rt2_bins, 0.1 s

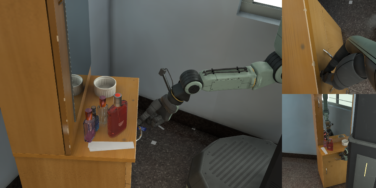R 363 392 82, 25 86 -44, 30 -50 -81, 0, tips 18 47 148, 22 65 150, 8 54 75, -13 52 67. Camera -312 1089 967, 55 -57 -61, -69 -72 5

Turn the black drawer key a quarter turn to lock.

0 128 128 128 139 138 128 255 128 128 128 128 128 128 128 128 128 128 128 128
